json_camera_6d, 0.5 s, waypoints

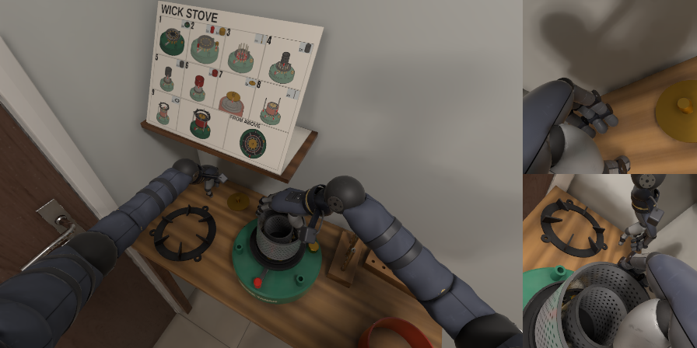R 50 132 640, -6 68 74, -82 -45 35, 96, tips 15 -20 119, 21 113 120, 4 112 123, -12 108 121, -28 105 102. L -175 55 908, 0 69 72, -21 71 -67, 34, tips 15 -22 124, 21 -71 125, 4 -71 125, -12 -72 122, -28 -74 109. Base. Camera 771, 0 -69 -72
{"right": {"position": [0.050, 0.132, 0.640], "rotation": [-0.569, 0.582, -0.580, -0.820, -0.453, 0.350], "gripper": 0.096, "thumb": [0.015, -0.020, 0.119], "index": [0.021, 0.113, 0.120], "middle": [0.004, 0.112, 0.123], "ring": [-0.012, 0.108, 0.121], "little": [-0.028, 0.105, 0.102]}, "left": {"position": [-0.175, 0.055, 0.908], "rotation": [0.977, 0.151, -0.150, -0.213, 0.706, -0.675], "gripper": 0.034, "thumb": [0.015, -0.022, 0.124], "index": [0.021, -0.071, 0.125], "middle": [0.004, -0.071, 0.125], "ring": [-0.012, -0.072, 0.122], "little": [-0.028, -0.074, 0.109]}, "base": [0.000, 0.000, 0.000]}

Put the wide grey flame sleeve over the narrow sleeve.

{"right": {"position": [0.049, 0.136, 0.647], "rotation": [-0.566, 0.581, -0.585, -0.821, -0.459, 0.339], "gripper": 0.096, "thumb": [0.013, -0.003, 0.123], "index": [0.019, 0.096, 0.125], "middle": [0.005, 0.097, 0.125], "ring": [-0.011, 0.099, 0.123], "little": [-0.028, 0.105, 0.102]}, "left": {"position": [-0.175, 0.056, 0.907], "rotation": [0.977, 0.151, -0.151, -0.213, 0.707, -0.675], "gripper": 0.034, "thumb": [0.014, -0.022, 0.124], "index": [0.021, -0.071, 0.125], "middle": [0.004, -0.071, 0.125], "ring": [-0.012, -0.072, 0.122], "little": [-0.028, -0.074, 0.109]}, "base": [0.000, 0.000, 0.000]}
